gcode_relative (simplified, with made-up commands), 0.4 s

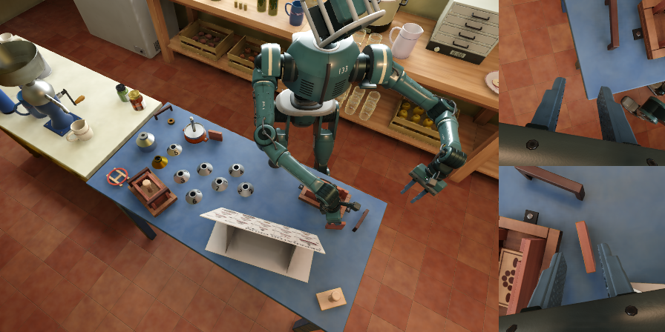R 581 51 106, 2 40 -92, 100 -7 -1, 36. L 518 319 175, 22 -32 -92, -82 -57 0, 36. Base. Camera 1003 -294 1152, -53 0 -85, 0 100 0

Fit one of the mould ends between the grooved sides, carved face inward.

T1 G91 G1 X2.1 Y0.0 Z-4.3 A-0.2 B0.1 C0.4 S36.3
